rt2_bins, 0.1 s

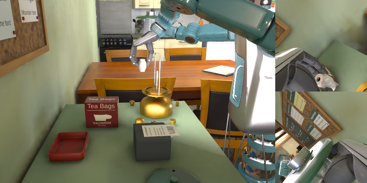R 545 -249 388, -68 73 0, 73 68 0, 90, tips 15 -7 125, 23 99 126, 6 97 126. L 524 36 243, 0 1 -100, -98 -21 -1, 26, tips 15 -24 124, 24 -64 125, 6 -65 125. Base. Camera 312 959 441, 23 -92 -32, -97 -24 0

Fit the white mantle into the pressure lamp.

0 128 128 128 128 128 128 57 128 128 128 128 128 128 128 128 128 116 114 128 128 127 126 227 128 128 128 128 128 128 128 128 128 128 128 128
